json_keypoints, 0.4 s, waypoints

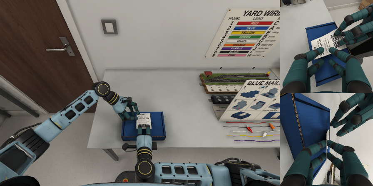R 350 -14 909, 89 1 -46, 46 0 89, 0, tips 19 -4 131, 19 6 131, -19 6 130, -19 -5 130. L 413 36 921, -20 -64 -74, -96 28 1, 11, tips 18 14 131, 19 -13 131, -19 -14 131, -19 14 131. Base. Head 1 53. Camera 127 2 1503, 60 1 -80, 1 -100 0
{"right": {"points": [243.6, -14.5, 963.3, 345.9, -13.7, 899.7, 355.0, -13.7, 917.5], "thumb": [18.6, -4.4, 130.6], "index": [18.6, 6.3, 130.6], "middle": [-18.6, 5.7, 130.1], "ring": [-18.6, -5.1, 129.7]}, "left": {"points": [437.1, 112.6, 1009.4, 398.2, 40.0, 920.7, 428.2, 31.1, 920.4], "thumb": [18.3, 14.1, 131.1], "index": [18.6, -13.4, 130.6], "middle": [-18.6, -13.9, 130.6], "ring": [-18.6, 13.6, 131.1]}, "base": [0.0, 0.0, 0.000], "head": [0.015, 0.930]}

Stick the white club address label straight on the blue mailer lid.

{"right": {"points": [248.7, -14.4, 963.6, 342.5, -13.8, 888.0, 353.8, -13.7, 904.7], "thumb": [18.6, 8.7, 124.3], "index": [18.6, -17.7, 115.6], "middle": [-18.6, -15.4, 117.7], "ring": [-18.6, 14.1, 118.2]}, "left": {"points": [460.5, 55.9, 980.4, 415.4, -17.7, 895.5, 445.0, -29.0, 895.5], "index": [18.6, -13.7, 130.8], "middle": [-18.6, -14.2, 130.7], "ring": [-18.6, 13.8, 130.9]}, "base": [-0.1, 0.1, 0.000]}
